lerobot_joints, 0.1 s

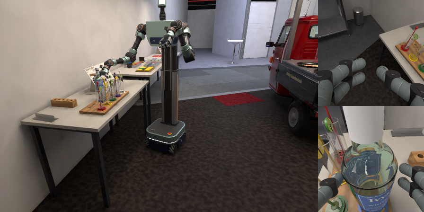R joints 23 14 69 39 -37 59, 731 -305 999, 84 19 -52, 22 -98 0, 81, tips 0 -50 146, 12 49 146, -12 48 147. L joints 31 23 126 33 -102 98, 584 260 1297, 75 -18 -64, -23 -97 0, 16, tips 0 17 145, 12 -16 147, -12 -16 147. Torso joints 867. Base. Camera 1959 962 1430, -81 -44 -38, -47 88 -2
{"right_j1.pos": 22.5, "right_j2.pos": 13.9, "right_j3.pos": 68.8, "right_j4.pos": 38.7, "right_j5.pos": -36.7, "right_j6.pos": 59.5, "right_grip.pos": 65, "right_thumb_x.pos": 0.0, "right_thumb_y.pos": -49.7, "right_thumb_z.pos": 145.6, "right_index_x.pos": 11.5, "right_index_y.pos": 49.0, "right_index_z.pos": 146.4, "right_middle_x.pos": -11.5, "right_middle_y.pos": 48.4, "right_middle_z.pos": 146.8, "left_j1.pos": 31.2, "left_j2.pos": 23.4, "left_j3.pos": 126.1, "left_j4.pos": 33.0, "left_j5.pos": -102.3, "left_j6.pos": 97.8, "left_grip.pos": 12, "left_thumb_x.pos": 0.0, "left_thumb_y.pos": 16.8, "left_thumb_z.pos": 145.4, "left_index_x.pos": 11.5, "left_index_y.pos": -16.0, "left_index_z.pos": 146.5, "left_middle_x.pos": -11.5, "left_middle_y.pos": -16.0, "left_middle_z.pos": 146.6, "t1.pos": 867.2, "forward.pos": 0.0, "left.pos": 0.0, "turn_left.pos": 0.0}

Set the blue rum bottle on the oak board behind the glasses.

{"right_j1.pos": 19.6, "right_j2.pos": 15.2, "right_j3.pos": 74.3, "right_j4.pos": 37.7, "right_j5.pos": -38.6, "right_j6.pos": 62.5, "right_grip.pos": 65, "right_thumb_x.pos": 0.0, "right_thumb_y.pos": -49.5, "right_thumb_z.pos": 145.7, "right_index_x.pos": 11.5, "right_index_y.pos": 49.2, "right_index_z.pos": 146.3, "right_middle_x.pos": -11.5, "right_middle_y.pos": 48.8, "right_middle_z.pos": 146.8, "left_j1.pos": 31.2, "left_j2.pos": 23.4, "left_j3.pos": 126.1, "left_j4.pos": 33.0, "left_j5.pos": -102.3, "left_j6.pos": 97.8, "left_grip.pos": 12, "left_thumb_x.pos": 0.0, "left_thumb_y.pos": 16.3, "left_thumb_z.pos": 145.4, "left_index_x.pos": 11.5, "left_index_y.pos": -15.5, "left_index_z.pos": 146.5, "left_middle_x.pos": -11.5, "left_middle_y.pos": -15.3, "left_middle_z.pos": 146.6, "t1.pos": 867.2, "forward.pos": 0.2, "left.pos": 0.0, "turn_left.pos": 0.0}
